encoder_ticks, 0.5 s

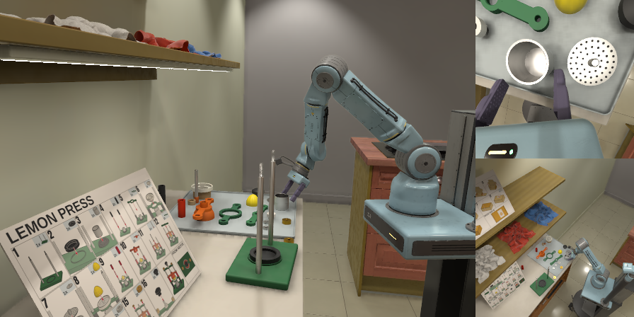R joints 6 44 -37 134 96 61 14, 462 -185 56, 56 13 -82, 22 -98 0, 70. Torso joints 596. Base. Camera 733 1178 495, -6 -97 -22, -100 6 1
2113,2545,1623,3576,3141,2738,2204,70,596,0,0,2048

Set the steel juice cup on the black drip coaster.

2087,2576,1637,3540,3175,2728,2231,70,596,0,0,2048
